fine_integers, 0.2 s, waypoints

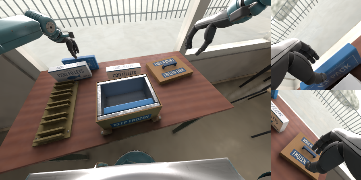R 532 -272 258, 0 1 -100, 95 31 0, 37, tips 15 21 125, 22 73 126, 4 72 126. L 736 342 135, -1 0 -100, -99 -17 1, 41, tips 15 -19 124, 21 -75 125, 4 -75 125. Base. Head -4 53. Camera 182 -5 459, 60 -4 -80, -6 -100 0
53246,-27162,25805,-18448,-25405,-81,3657,1519,2095,12461,2165,7286,12609,410,7218,12575,73565,34158,13495,23952,-20273,-60,4095,1463,-1908,12414,2106,-7517,12494,360,-7487,12535,0,0,0,-619,9298

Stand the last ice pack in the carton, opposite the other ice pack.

53244,-27154,25807,-18448,-25405,-78,3655,1515,2050,12463,2162,7332,12605,413,7225,12571,73565,34158,12095,23952,-20272,-60,4119,1477,-1881,12416,2103,-7522,12491,364,-7492,12531,-2,3,1,-630,9274
